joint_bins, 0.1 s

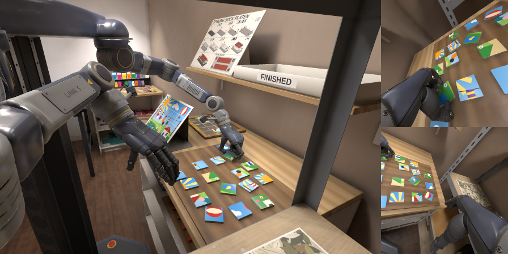R joints 32 77 -95 136 41 -103 98, 344 -80 174, 0 0 -100, 100 0 0, 96, tips 15 -12 123, 21 106 124, 4 106 125, -13 107 122, -28 104 102. L joints 68 75 -113 82 92 -31 -23, 515 306 16, 0 0 -100, -85 53 0, 28, tips 17 -17 107, 16 -77 108, 6 -44 71, -10 -40 63, -21 -39 56. Torso joints 623. Base. Camera 535 -444 458, -23 89 -39, 97 26 1

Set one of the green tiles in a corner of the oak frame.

128 128 128 128 128 128 128 255 128 128 128 128 128 128 128 128 128 128 128 128 128 128 128 127 130 130 126 128 127 132 35 128 128 128 128 128 128 128 128 128 128 128 127 128 128 127 128 128 128 128
